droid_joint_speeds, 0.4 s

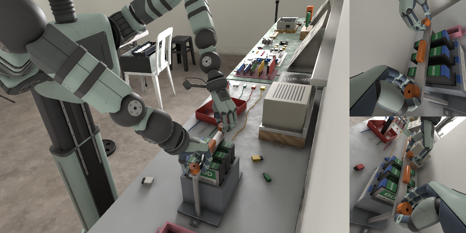R joints 125 21 18 102 -9 -14 -71, 505 -112 187, -2 0 -100, 42 91 -1, 21, tips 12 22 104, 18 55 105, 3 57 105, -11 51 103. L joints 124 23 31 110 10 7 -50, 509 89 187, -1 0 -100, -76 65 1, 22, tips 12 -22 104, 18 -57 105, 3 -57 105, -10 -53 102. Torso joints 817. Base. Camera 758 -570 650, -46 73 -51, 87 48 -11

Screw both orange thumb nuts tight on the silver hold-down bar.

[0.13, -0.30, 0.34, 0.51, 1.10, 1.30, 2.11, 0.92, -0.002, -0.023, 0.010, -0.001, 0.009, 0.003, 0.000, 0.003, 0.002, 0.000, -0.002, 0.000, -0.23, -0.14, -0.21, -0.83, -0.67, -1.66, -1.51, 0.91, -0.003, 0.010, 0.004, 0.001, -0.009, 0.004, 0.000, -0.005, 0.001, 0.000, 0.000, 0.000, 0.001, 0.000, 0.000, 0.000]
